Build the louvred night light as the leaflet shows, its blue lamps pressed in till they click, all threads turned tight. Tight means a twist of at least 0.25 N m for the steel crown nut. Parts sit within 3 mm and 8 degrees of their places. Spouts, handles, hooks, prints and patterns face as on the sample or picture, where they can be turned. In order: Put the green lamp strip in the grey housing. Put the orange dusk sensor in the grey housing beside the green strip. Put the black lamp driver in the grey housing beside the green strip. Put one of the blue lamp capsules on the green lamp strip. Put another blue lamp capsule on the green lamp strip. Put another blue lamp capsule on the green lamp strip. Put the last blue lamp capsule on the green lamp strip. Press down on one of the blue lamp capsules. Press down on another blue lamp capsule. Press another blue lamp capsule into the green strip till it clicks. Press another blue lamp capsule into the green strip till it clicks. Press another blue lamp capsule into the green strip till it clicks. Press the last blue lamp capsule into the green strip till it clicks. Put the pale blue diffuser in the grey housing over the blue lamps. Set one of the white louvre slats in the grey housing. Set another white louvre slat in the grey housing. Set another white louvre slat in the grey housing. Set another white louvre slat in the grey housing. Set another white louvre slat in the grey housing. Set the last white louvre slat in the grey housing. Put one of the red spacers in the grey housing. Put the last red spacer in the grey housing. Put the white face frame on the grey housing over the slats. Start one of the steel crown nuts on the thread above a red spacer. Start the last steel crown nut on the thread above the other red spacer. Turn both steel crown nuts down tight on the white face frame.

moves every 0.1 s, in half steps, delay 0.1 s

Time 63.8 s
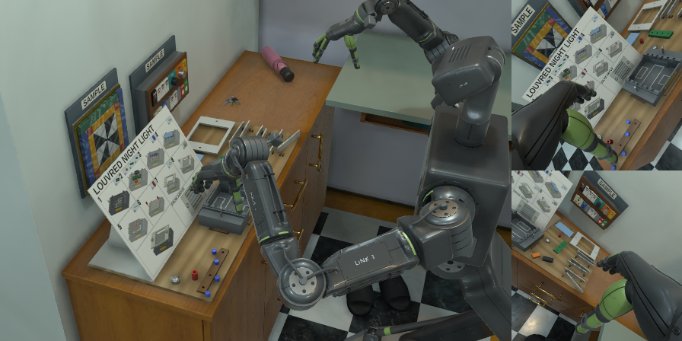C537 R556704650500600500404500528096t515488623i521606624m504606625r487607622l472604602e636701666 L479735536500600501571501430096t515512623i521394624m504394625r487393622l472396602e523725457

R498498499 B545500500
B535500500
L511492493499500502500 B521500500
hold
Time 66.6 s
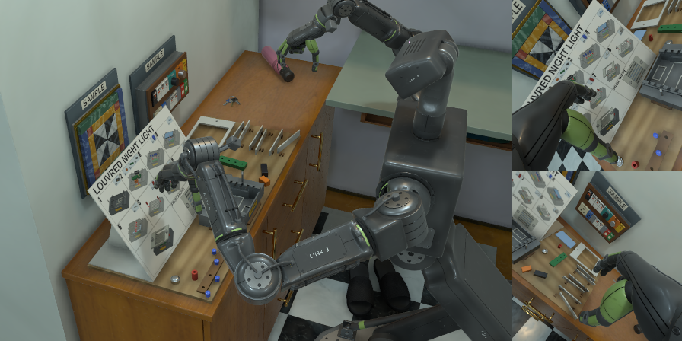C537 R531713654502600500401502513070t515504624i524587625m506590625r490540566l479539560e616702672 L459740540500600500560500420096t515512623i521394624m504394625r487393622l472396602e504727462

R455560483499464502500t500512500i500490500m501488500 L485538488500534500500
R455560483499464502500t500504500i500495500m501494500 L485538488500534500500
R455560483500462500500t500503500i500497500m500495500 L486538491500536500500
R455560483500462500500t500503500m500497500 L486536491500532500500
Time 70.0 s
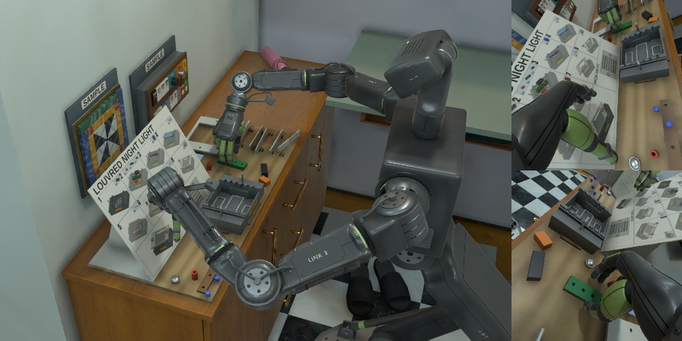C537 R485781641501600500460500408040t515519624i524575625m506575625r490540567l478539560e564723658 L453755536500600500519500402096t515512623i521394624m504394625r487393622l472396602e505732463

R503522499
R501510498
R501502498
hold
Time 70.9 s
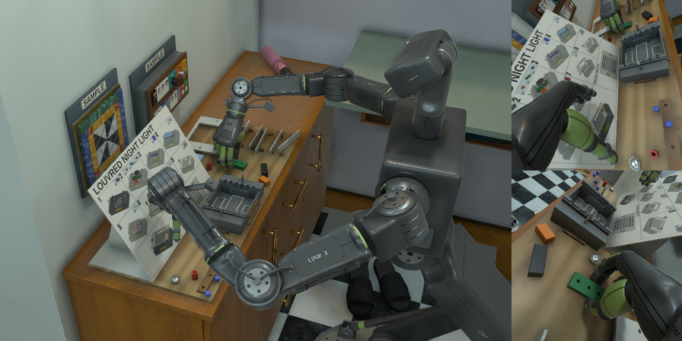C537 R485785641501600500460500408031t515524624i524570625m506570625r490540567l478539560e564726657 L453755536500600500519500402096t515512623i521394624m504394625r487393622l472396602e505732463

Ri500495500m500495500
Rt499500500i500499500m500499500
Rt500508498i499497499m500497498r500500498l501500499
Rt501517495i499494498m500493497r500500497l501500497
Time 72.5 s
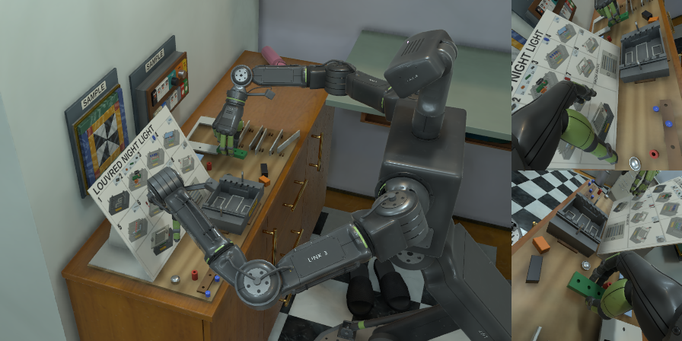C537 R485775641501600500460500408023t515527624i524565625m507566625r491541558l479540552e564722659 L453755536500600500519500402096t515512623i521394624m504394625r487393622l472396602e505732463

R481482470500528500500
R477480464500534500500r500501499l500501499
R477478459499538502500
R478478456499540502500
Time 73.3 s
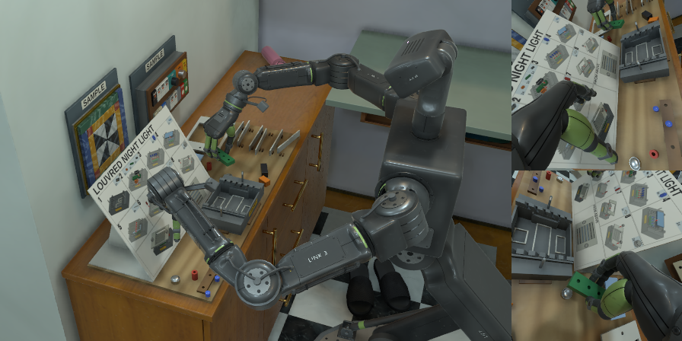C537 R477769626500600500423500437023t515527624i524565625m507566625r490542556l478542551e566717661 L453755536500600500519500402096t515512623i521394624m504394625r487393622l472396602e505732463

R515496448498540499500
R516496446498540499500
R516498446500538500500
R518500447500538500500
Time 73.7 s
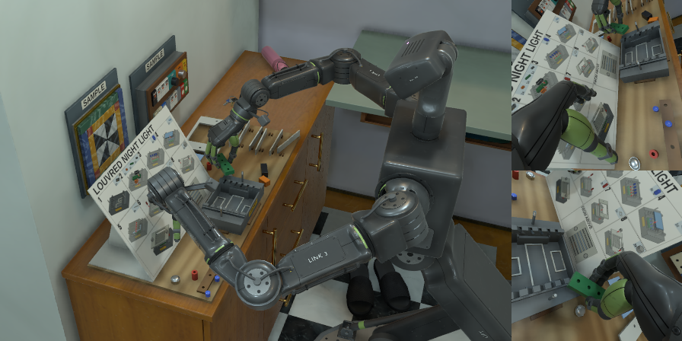C537 R480769615500600500408500461023t515527624i524565625m507566625r490542556l478542551e567713662 L453755536500600500519500402096t515512623i521394624m504394625r487393622l472396602e505733463

R517498449498540499500
R515496448497540501500
R515496448499540502500
R518496447500540500500
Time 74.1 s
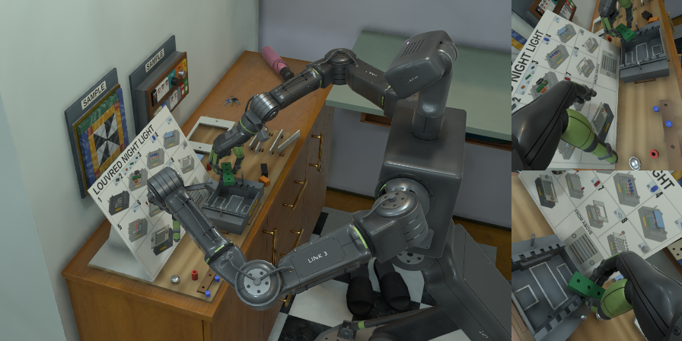C537 R483769604499600499401499488023t515527624i524565625m507566625r490542556l478542551e563712659 L453755536500600500519500402096t515512623i521394624m504394625r487393622l472396602e505732463

R518498447498540499500
R514502450498540499500
R512512457500536500500e453506455
R508524467500530500500
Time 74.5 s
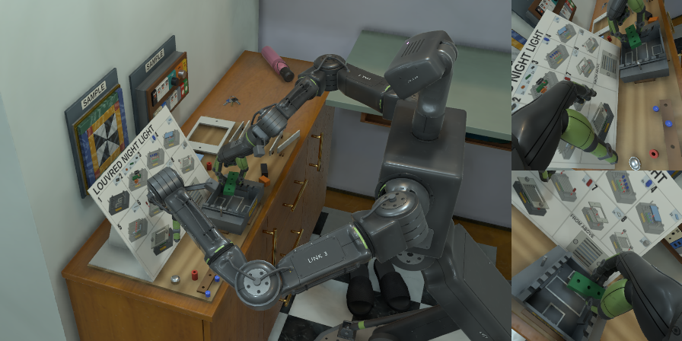C537 R486769593499600499402499518023t515527624i524565625m507566625r490542556l478542551e554714652 L453755536500600500519500402096t515512623i521394624m504394625r487393622l472396602e505732463

R505540481500518500500
R503550493500508500500
R502546501
R502536501
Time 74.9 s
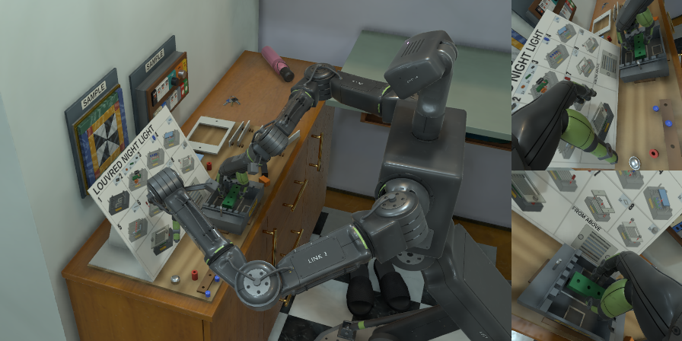C537 R487778588499600500405499532023t515527624i524565625m507566625r490542556l478542551e549720646 L452755536500600500519500402096t515512623i521394624m504394625r487393622l472396602e505732463

R502520501
hold
hold
hold
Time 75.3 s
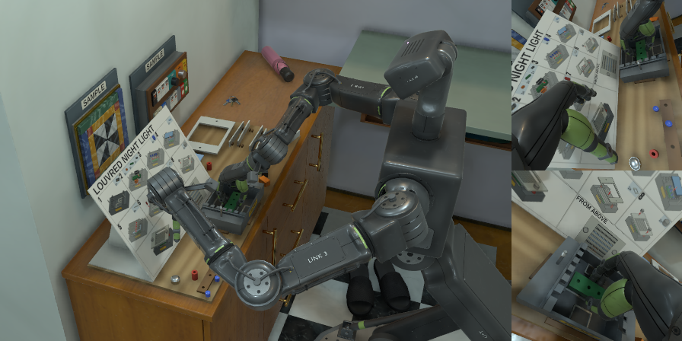C537 R487782588499600500405499532023t515527624i524565625m507566625r490542556l478542551e549722645 L453755536500600500519500402096t515512623i521394624m504394625r487393622l472396602e505732463

R502498501500502500500t503520494r500501499
R501500503
R501508503
R502514501498500499500
R502510501
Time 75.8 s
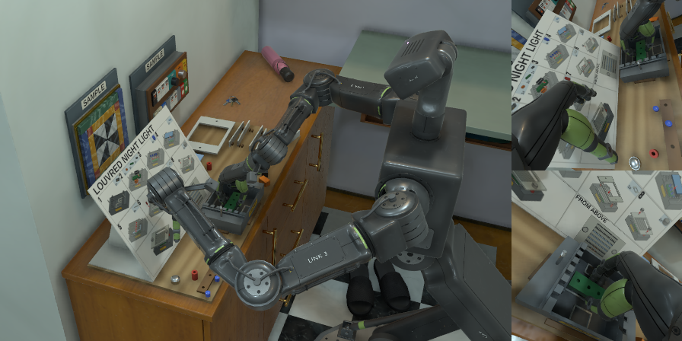C537 R486783588499600500406499533023t516527624i524565625m507565625r490543556l478542551e549722645 L453755536500600500519500402096t515512623i521394624m504394625r487393622l472396602e505732463

hold
hold
hold
hold
hold
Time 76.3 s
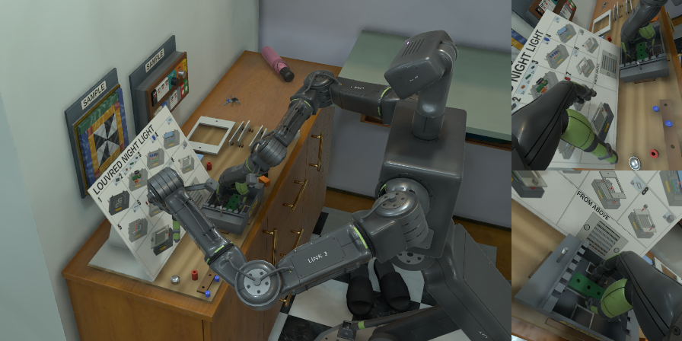C537 R486785588499600499406500533023t516527624i524565625m507565625r490543556l478542551e549723645 L453755536500600500519500402096t515512623i521394624m504394625r487393622l472396602e505732463

R504500501
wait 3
R502500501t501510498i499495499m500495499
Rt500499500i500499500m500499500
Rt500498500i500502500m500502500
Rt500497500i500504500m500505500
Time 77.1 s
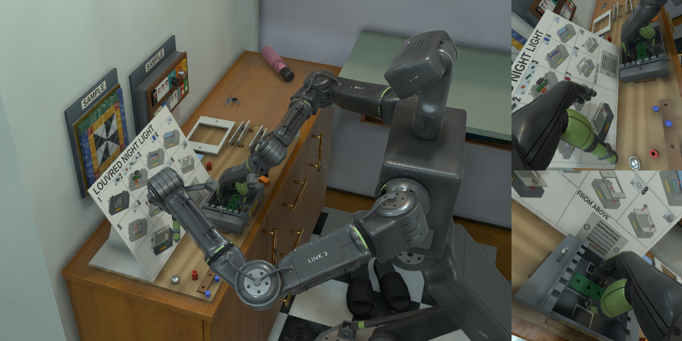C537 R487785588499600499406499533026t516525624i524566625m507566625r490543556l478542551e549723645 L453755536500600500519500402096t515512623i521394624m504394625r487393622l472396602e505732463

Rt500497500i500505500
hold
Rm500502500r500499504l500499503
Ri500501500m500502500r500499503
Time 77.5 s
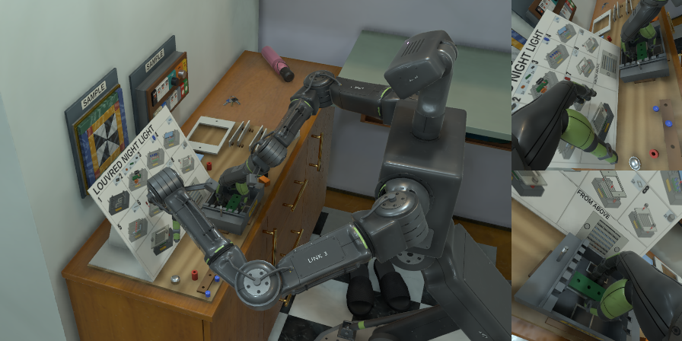C537 R487785588500600499406500533033t516522624i524571625m507570625r490543556l478542551e549723645 L452755536500600500519500402096t515512623i521394624m504394625r487393622l472396602e505732463

R502482501r500498507l501498506e496486499
R502456501t499500500i500501500r500499504l500499503e496474500
R502442501l501498503e497466503
R502442501r500500502l501499503
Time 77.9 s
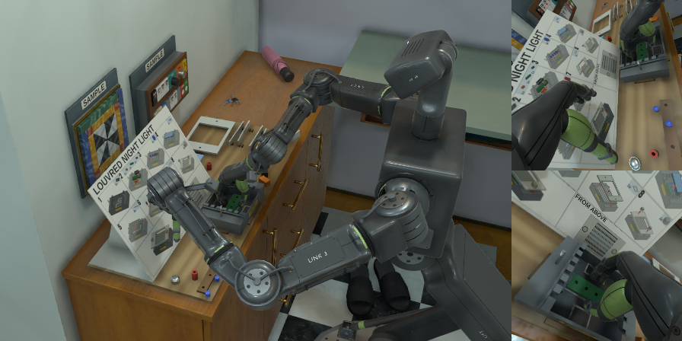C537 R487781588499600499406500533035t516522624i524572625m507572625r490541562l478540556e549720646 L452755536500600500519500402096t515512623i521394624m504394625r487393622l472396602e505732463

R502458501
R502480501r500500502
Rr500500502l500500501
hold
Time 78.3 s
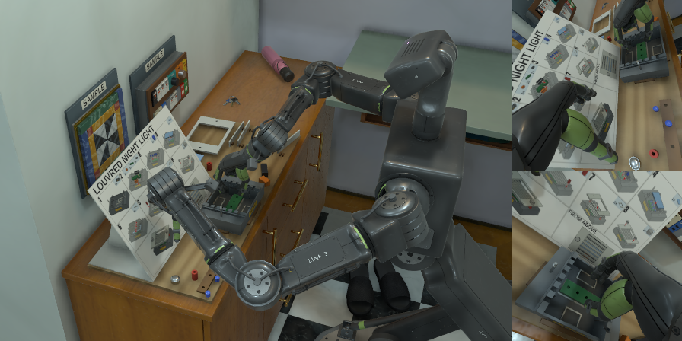C537 R487773588499600499406500533035t515522624i524572625m507572625r490541564l479539559e549716646 L453755536500600500519500402096t515512623i521394624m504394625r487393622l472396602e505732463

Rl500500501
Rt500499500i499502500
Rt500492502i498510502m499492496
Rt500480502i496522502m498479480
Rt500472499i495528499m499473461
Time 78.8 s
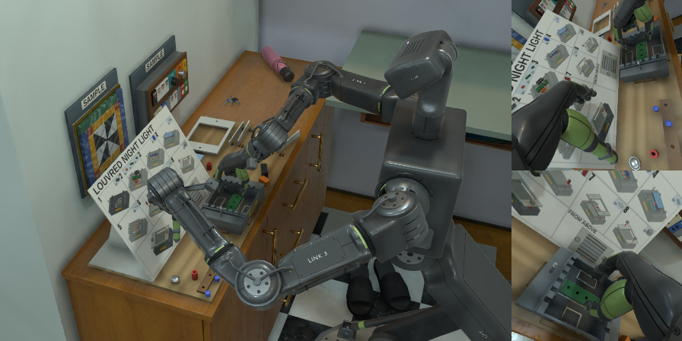C537 R486773588499600499406500533041t515517625i523579627m506567622r490541566l479539560e549716646 L453755536500600500519500402096t515512623i521394624m504394625r487393622l472396602e505732463

Rt500475497i494522496m501481456
Ri495512496m501493471
Rm501498490
Rm500500497
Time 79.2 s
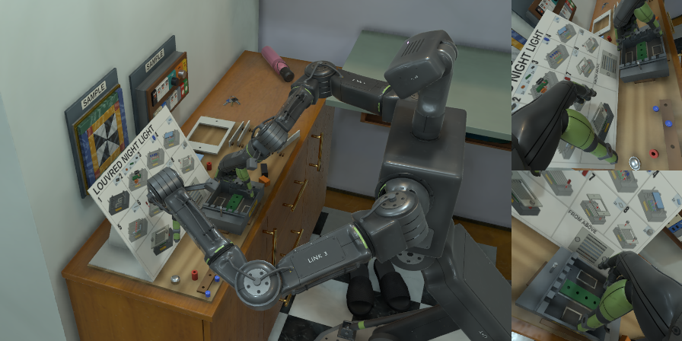C537 R486773588499600499406500533070t515488623i516603625m506543576r490541566l479539560e549716646 L453755536500600500519500402096t515512623i521394624m504394625r487393622l472396602e505732463

hold
R508496507500502500500t500513501i499491501
R519490522500510500500t500516501i499488501
R534486540500518500500t501514501i500489500
R550484561503528499500t500511500
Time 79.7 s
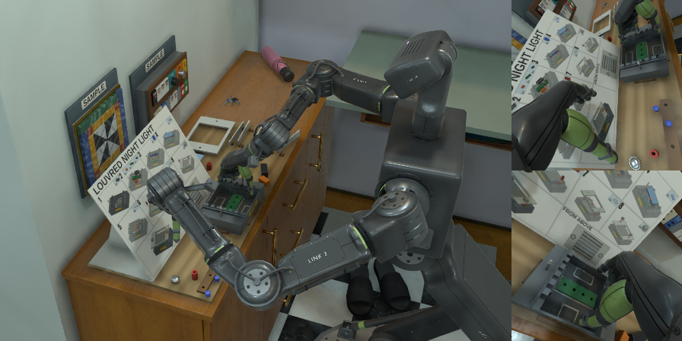C537 R489772591499600499407500538051t515501624i515592627m506543575r490541566l479539560e550716648 L452755536500600500519500402096t515512623i521394624m504394625r487393622l472396602e505732463

R559488576503534499500t500513500i500493499e543492540
R562498581501536498500t500512500i500489500e550496542
R560510578501534498500t500504500i500488500e552504539
R554524567501532498500t500502500i500495500e546508532
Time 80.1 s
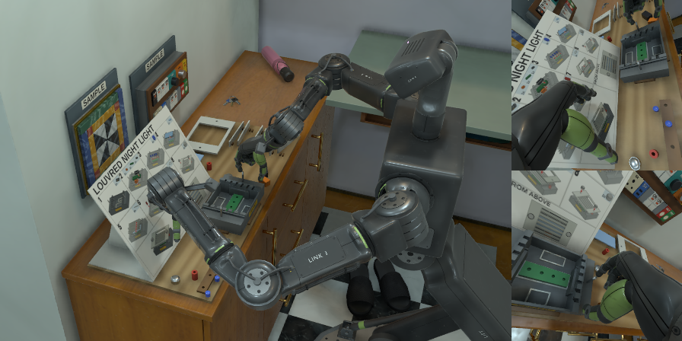C537 R501770607500600500419500559033t515515625i515582626m506543575r490541566l479539560e559715656 L453755536500600500519500402096t515512623i521394624m504394625r487393622l472396602e505732463

R544528553501528498500t500498500
R531524537500520500500t500506499i500494499m500500499l500500499
R519516522500512500500t500500499i500498500l500501500
R509506510t501509499i501490499m500500498r500500499l500501499
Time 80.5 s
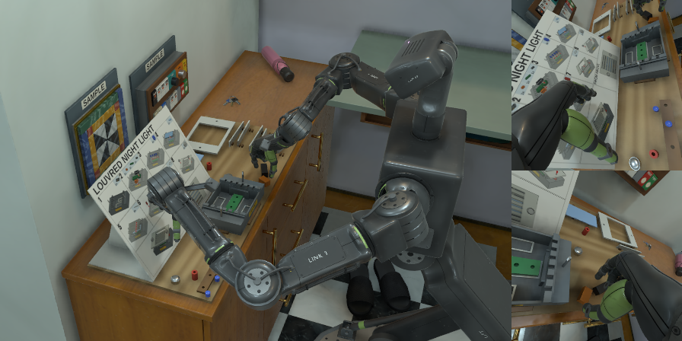C537 R509776617500600500431500572028t515517624i515576625m506543574r490541566l479539559e568717662 L453755536500600500519500402096t515512623i521394624m504394625r487393622l472396602e505732463

Rt500499500i500502500m500500501r500500501l500500501
Ri500502500m500500501
hold
hold
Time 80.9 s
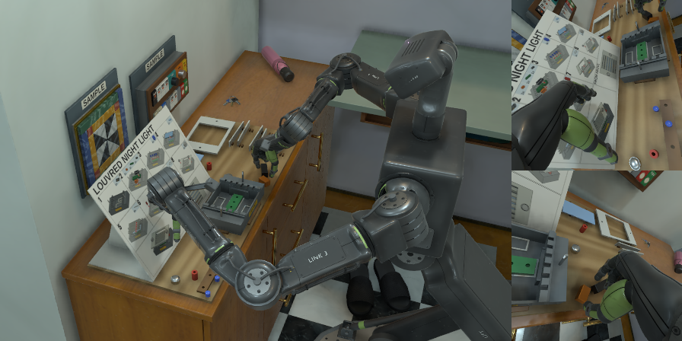C537 R510776618501600500432500573027t515518624i515576625m506543574r490541566l478539560e569717662 L453755536500600500519500402096t515512623i521394624m504394625r487393622l472396602e505732463

hold
R501498498
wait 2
R501516498
R501534496500502500500
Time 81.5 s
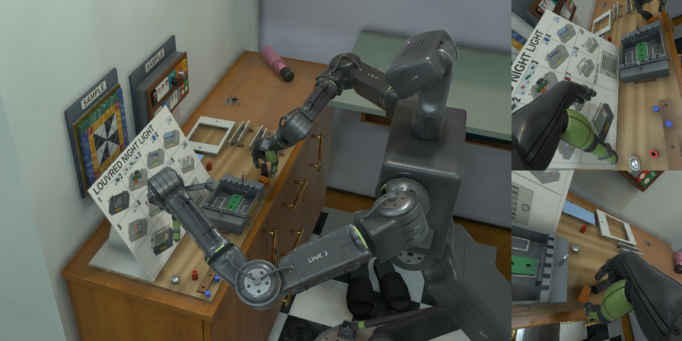C537 R510777618500600500432500573028t515517624i515576625m506543574r490541566l478539560e569717662 L453755536500600500519500402096t515512623i521394624m504394625r487393622l472396602e505732463

R503538497
R503532499
R502518501
hold
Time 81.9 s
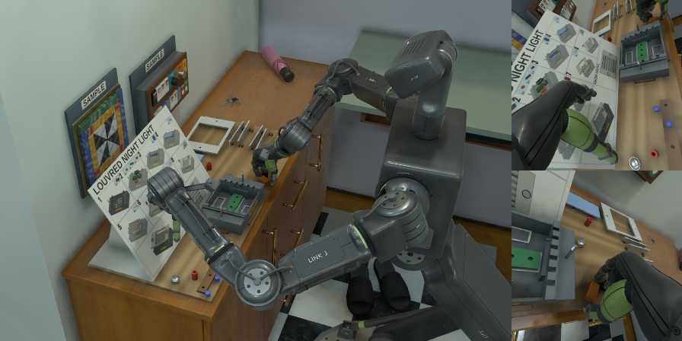C537 R510785617501600500432500574028t515517624i515576625m506543574r490541566l478539560e568722661 L453755536500600500519500402096t515512623i521394624m504394625r487393622l472396602e505732463

hold
Rt500505500i500496500
hold
Ri500496500
Rt500504500i500496500
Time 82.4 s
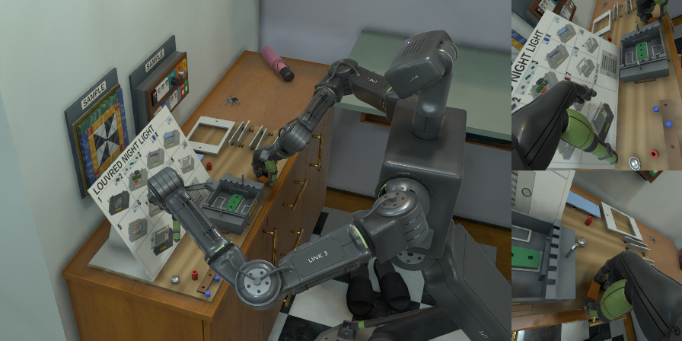C537 R510785617501600500432500574023t515521624i515573625m506543574r490541566l478539560e568722661 L453755536500600500519500402096t515512623i521394624m504394625r487393622l472396602e505732463

Ri500496500
Rt500503500i500496500
Rt500503500i500496500
Rt500503500i500496500
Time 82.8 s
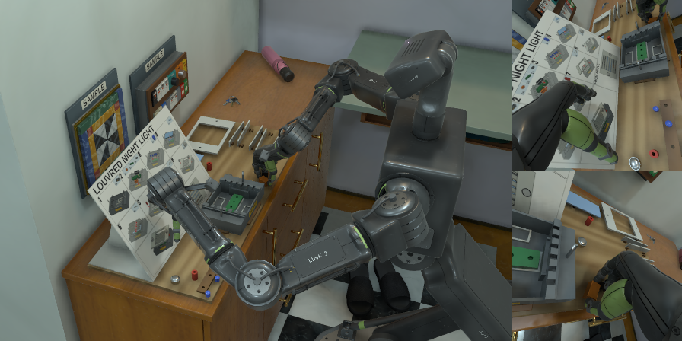C537 R510785617501600500432500574017t515524624i516569625m506543574r490541566l478539560e568722661 L453755536500600500519500402096t515512623i521394624m504394625r487393622l472396602e505732463

Rt500503500i500496500
Rt500504499i500495499m500500499r500500499l501500499
Rt501511498i501489497m500500497r500500497l501500497
Rt501516496i502484495
R501496498m500500497r500500497l501500497
R501478498t501517495i502484495m500500497r500500497l501500497
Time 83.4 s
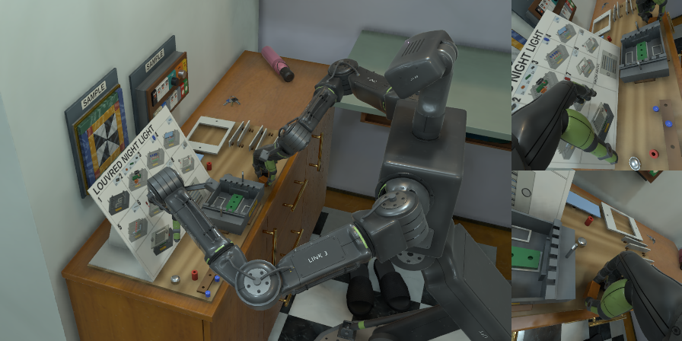C537 R510785617501600500432500574014t515526624i515566625m506543572r490540564l479539558e568722661 L453755536500600500519500402096t515512623i521394624m504394625r487393622l472396602e505732463

R503458499m500500497
R502452501m500500497r500500497l500500498
R502460501m500500497r500500497l500500498e497476501
R503476499
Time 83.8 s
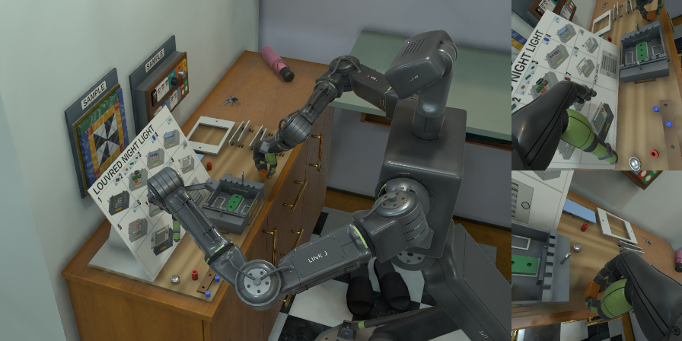C537 R510777617501600500432500574014t515526624i515566625m506544568r491540560l479539555e568719662 L453755536500600500519500402096t515512623i521394624m504394625r487393622l472396602e505732463

R503490499m500500497r499501497l500501498
hold
hold
R500496496500492500500t501516496m500501498r500501499l500501499
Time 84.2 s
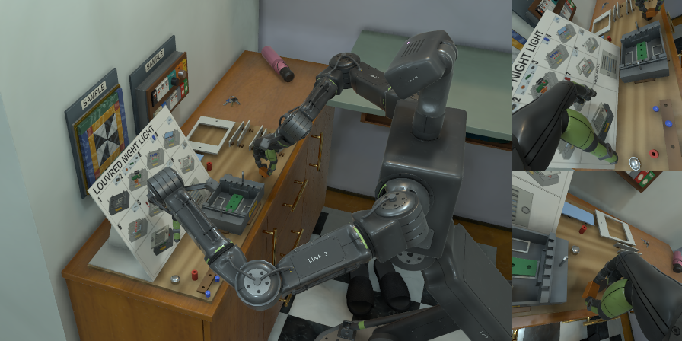C537 R510775617501600500432500574013t515526624i515566625m506544565r490541557l479540552e568717662 L453755536500600500519500402096t515512623i521394624m504394625r487393622l472396602e505732463

R497492490500482500500
R497486486500472500500
R496484483500466500500m500501499r500501499l500501499
R494484483500462500500
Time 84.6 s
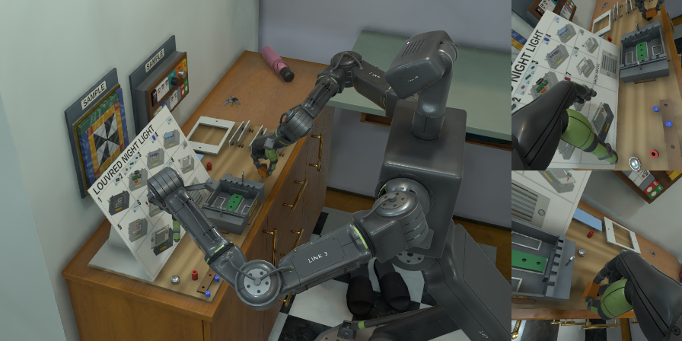C537 R509774615501600500422501563014t515526624i515566625m506545563r490542557l478541552e569716663 L453755536500600500519500402096t515512623i521394624m504394625r487393622l472396602e505732463

R494484481500460500500
R494482481500460500500
R494482481499462502500
R494484481497462501500e516488508
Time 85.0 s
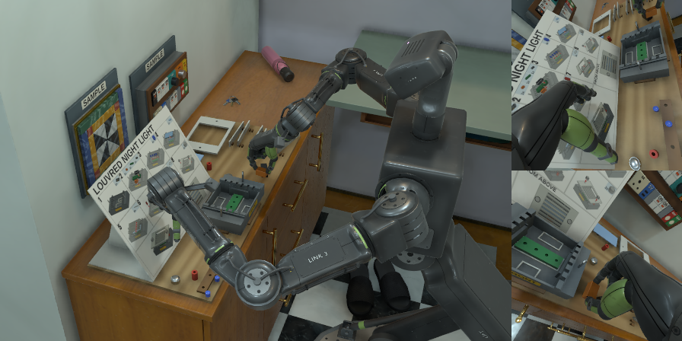C537 R507770611501600500407501537015t515526624i515566625m506545563r490542556l478542551e572714664 L453755536500600500519500402096t515512623i521394624m504394625r487393622l472396602e505733463

R494486481498462499500e512486507
R494488481500462500500e509486505
R493492478500460500500
R494492476500460500500
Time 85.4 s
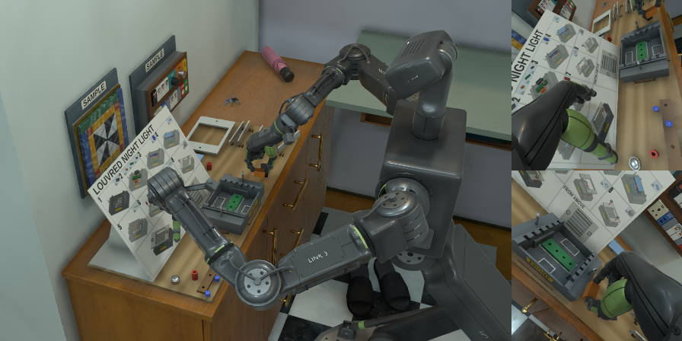C537 R506768607501600500400501510015t515526624i515566625m506545563r490542556l478542551e575711666 L453756536500600500519500402096t515512623i521394624m504394625r487393622l472396602e505733463

R494494476500462500500
R493498478500462500500
R492498476498462499500
R492498476498462499500
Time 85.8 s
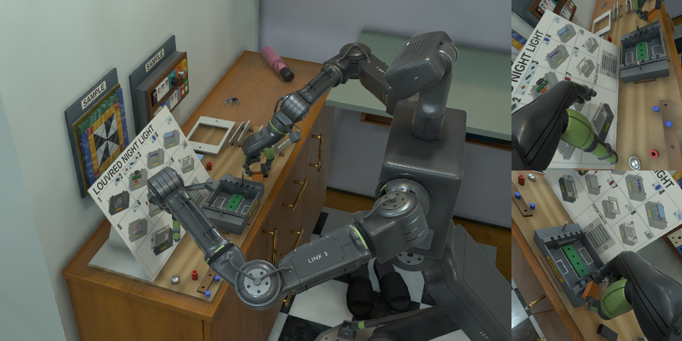C537 R504768602502600500402502481015t515526624i515566625m506545563r490542556l478542551e575711666 L453755536500600500519500402096t515512623i521394624m504394625r487393622l472396602e505733463

R492498476500460500500
R494498476499460502500
R494498476500462500500e485492494
R494500476500462500500
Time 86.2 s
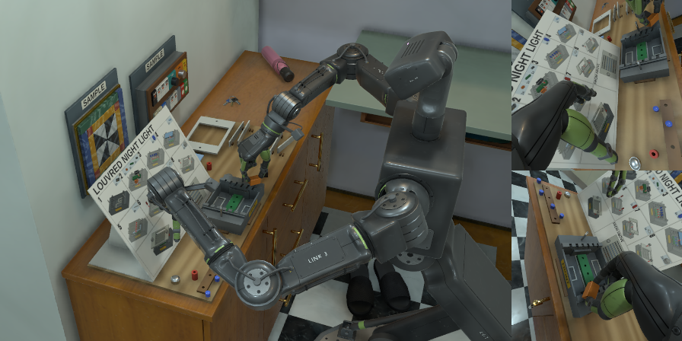C537 R502768597502600500412502453015t515526624i515566625m506545563r490542556l478542551e573711665 L453755536500600500519500402096t515512623i521394624m504394625r487393622l472396602e505733463

R492500476500460500500
R494502476500460500500t500517495r500501500
R494502476500462500500
R494504476500462500500
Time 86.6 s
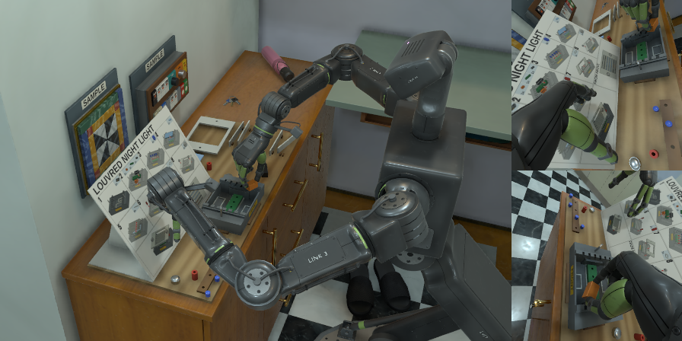C537 R500768592502600501429502430014t515526624i515566625m506545563r490543556l478542551e568710662 L453755536500600500519500402096t515512623i521394624m504394625r487393622l472396602e505733463

R494506476500460500500
R493506478500460500500
R493504478500462500500
R495506479500464500500
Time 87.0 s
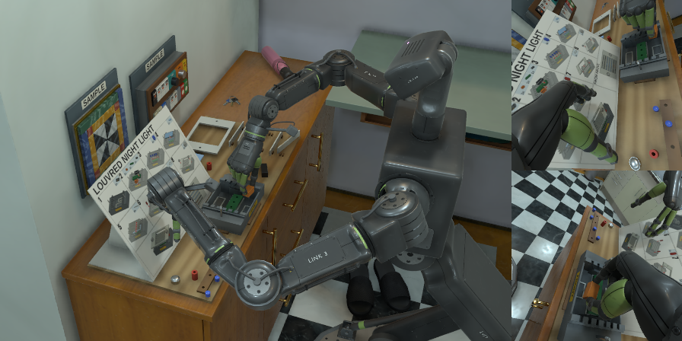C537 R498770587503600501451502413014t514526624i515566625m506545563r490543556l478542551e562713659 L453755536500600500519500402096t515512623i521394624m504394625r487393622l472396602e505733463

R496512482500468500500
R498530489500480500500e484514485
R500544496
R502544501
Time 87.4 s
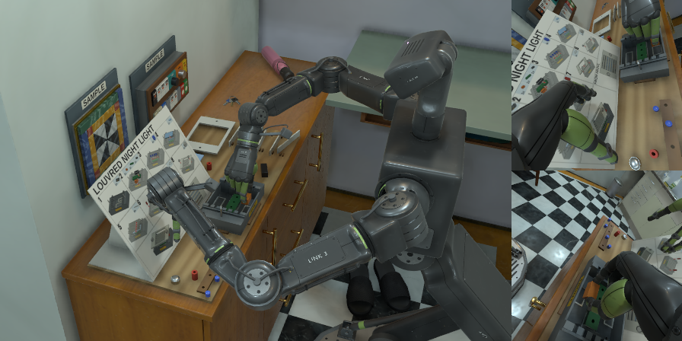C537 R497775584503600502469502405014t514526624i515566625m506545563r490543556l478542551e557716654 L452755536500600500519500402096t515512623i521394624m504394625r487393622l472396602e505732463

R504536501
R502518501
hold
hold
